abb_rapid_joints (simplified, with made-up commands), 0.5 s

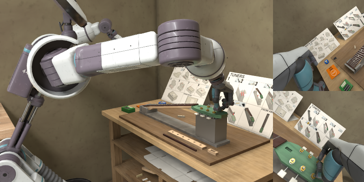R joints 139 55 -121 108 69 -45 48, 772 -242 168, -1 0 -100, 96 26 -1, 0, tips 24 44 134, 27 72 135, 9 54 93. L joints 115 97 -67 121 85 -73 26, 562 517 352, 0 0 -100, -100 0 0, 42, tips 22 -16 147, 21 -101 148, 9 -55 93. Torso joints 425. Base. Camera -19 -1274 566, 33 92 -23, 94 -35 -4
T_ROB_R: MoveAbsJ [138.6,55.4,-120.8,108.0,69.3,-45.1,48.1], v10, fine, tool0;
T_ROB_R: g_MoveTo 0.0;
T_ROB_R: Set_thumb [23.9,44.1,133.7];
T_ROB_R: Set_index [26.9,71.9,135.4];
T_ROB_R: Set_middle [8.9,53.9,92.8];
T_ROB_L: MoveAbsJ [114.9,97.0,-67.1,121.2,84.8,-72.6,26.0], v10, fine, tool0;
T_ROB_L: g_MoveTo 41.6;
T_ROB_L: Set_thumb [21.8,-15.6,146.8];
T_ROB_L: Set_index [21.5,-100.6,148.4];
T_ROB_L: Set_middle [8.9,-54.6,92.8];
Set_torso [425.3];
Set_base [0.0,0.0,0.0];

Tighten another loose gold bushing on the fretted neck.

T_ROB_R: MoveAbsJ [138.6,55.0,-120.8,108.7,66.9,-46.8,53.1], v10, fine, tool0;
T_ROB_R: Set_thumb [26.7,59.3,124.8];
T_ROB_R: Set_index [30.0,56.7,126.7];
T_ROB_R: Set_middle [8.9,53.9,88.7];
T_ROB_L: MoveAbsJ [114.8,97.1,-67.3,121.2,84.8,-72.4,26.0], v10, fine, tool0;
T_ROB_L: Set_thumb [20.9,-16.4,146.6];
T_ROB_L: Set_index [21.4,-100.5,148.4];
T_ROB_L: Set_middle [8.9,-54.6,92.3];
Set_torso [426.6];
